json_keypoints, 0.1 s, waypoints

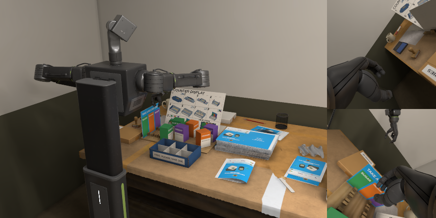R 479 49 1040, 14 8 -99, 0 100 8, 15, tips 12 26 105, 20 53 105, 5 53 105, -8 34 56, -18 33 50. L 394 458 1042, 19 16 -97, -98 9 -18, 40, tips 13 -13 104, 20 -65 106, 5 -66 105, -9 -34 55, -18 -33 50. Base. Camera -1116 -993 1672, 80 50 -33, 52 -86 -3
{"right": {"points": [463.0, 40.0, 1158.4, 479.3, 32.0, 1038.5, 479.2, 66.5, 1041.2], "thumb": [12.2, 25.8, 104.5], "index": [19.5, 52.7, 105.1], "middle": [4.7, 53.3, 104.7], "ring": [-8.0, 33.8, 55.6], "little": [-17.6, 33.2, 49.8]}, "left": {"points": [371.7, 439.3, 1158.2, 365.2, 460.8, 1036.7, 423.5, 455.7, 1047.2], "thumb": [12.6, -13.2, 104.4], "index": [19.8, -64.9, 105.6], "middle": [5.4, -65.7, 105.3], "ring": [-8.7, -34.1, 55.1], "little": [-18.3, -33.1, 49.8]}, "base": [0.0, 0.0, 0.000]}

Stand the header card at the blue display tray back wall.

{"right": {"points": [519.0, 117.0, 1153.0, 524.9, 109.6, 1032.2, 524.6, 143.2, 1034.8], "thumb": [11.7, 25.8, 104.5], "index": [19.5, 52.5, 105.0], "middle": [4.7, 53.4, 104.7], "ring": [-8.1, 33.9, 54.7], "little": [-17.4, 33.2, 49.9]}, "left": {"points": [372.5, 439.5, 1158.2, 365.6, 460.7, 1036.5, 424.2, 455.4, 1047.0], "thumb": [12.8, -13.7, 104.3], "middle": [5.4, -65.8, 105.3], "ring": [-8.7, -34.2, 53.5], "little": [-17.9, -33.2, 49.3]}, "base": [0.7, 0.6, 0.000]}
